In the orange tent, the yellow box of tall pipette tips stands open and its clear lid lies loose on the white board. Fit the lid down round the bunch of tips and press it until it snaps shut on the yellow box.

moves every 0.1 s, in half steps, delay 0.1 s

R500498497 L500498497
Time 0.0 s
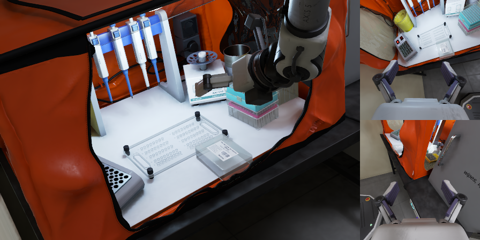C533 R633637534407537505497479598096e728561497 L505618446445559560584543534096e540524366

R500502497 L500502497
R500512497e494514502 L500514497e498516504
R500526497e496530501 L499530498e498532504
R499542498e494542502 L499544498e498546504
R499552498e492548506 L499552498e494550509
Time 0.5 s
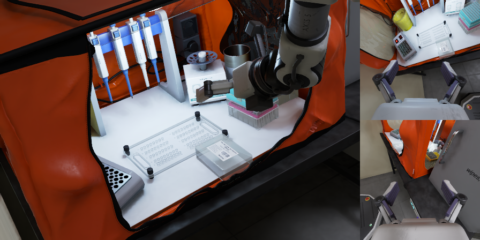C533 R633641534407537505497479598096e728564497 L505623446446559560584543534096e540526366

R502556499e490550507 L500556497e493552510
R500550497e493548505 L500550497e496548508
R500542497e496544501 L500542497e500544503
R500542497e494544502 L500544497e501546504
R500544497e495546503 L500546497e499548506
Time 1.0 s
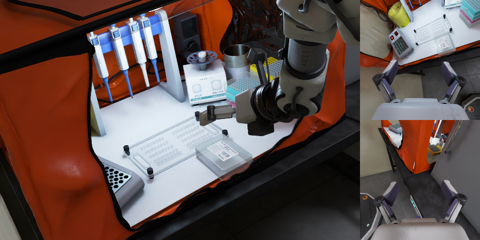C533 R633654534407537505497479598096e727576498 L505635446446559560584543534096e539538367

R500546497e495546503 L500548497e499548506
R500542497e496544501 L500542497e501546502
R500542497e496544501 L500542497e501544502
R500540497e497544500 L500540497e502544499
R500532497e499540496 L499532498e508542494
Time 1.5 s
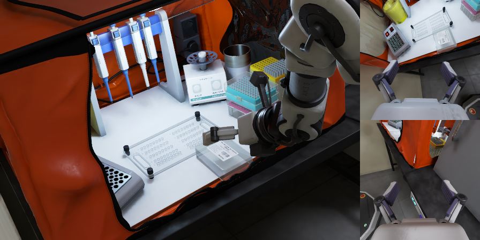C533 R633665534407537505497479598096e727587498 L505647446446559560584543534096e539550367

R500516497e500524497 L499516498e507526495
hold
hold
hold
R500500500
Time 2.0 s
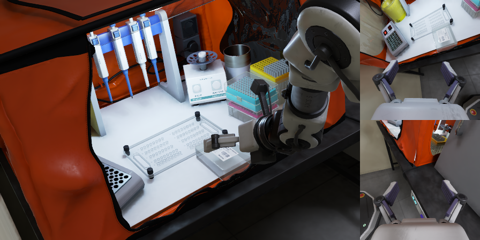C533 R633668533407537505497479598096e728593497 L505650446445559560584543534096e540555366

hold
L500500500498502501500
L500502510493512507500
L500502520483524514500
L499504533475536523500
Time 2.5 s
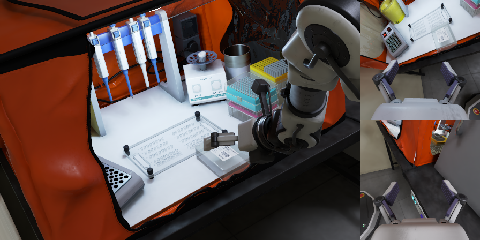C533 R633668534407537505497479598096e728593497 L505650448447559561584547528096e540555367

L499506540470544527500
L502508540469548529500
L502508538469548529500
L501508536469548529500
L501510536469548529500
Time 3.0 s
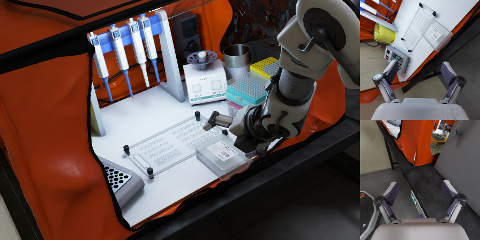C533 R633669534407537505497479598096e728593497 L505652458456564563572568482096e542555376

L503512535470550531500
L503514532470550531500
L504512529469550529500
L504512527469550529500
L503514525472550530500
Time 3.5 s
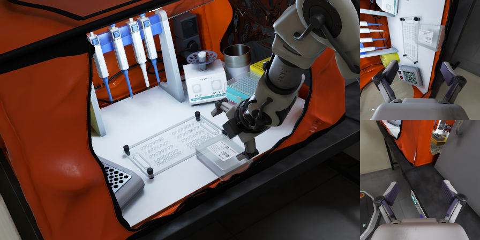C533 R633669534407537505497479598096e728593497 L506656467465570562535571439096e544557385

L502516523472550530500
L502516523471550528500
L502516520471550528500
L503514518471550528500
L502516516471550528500
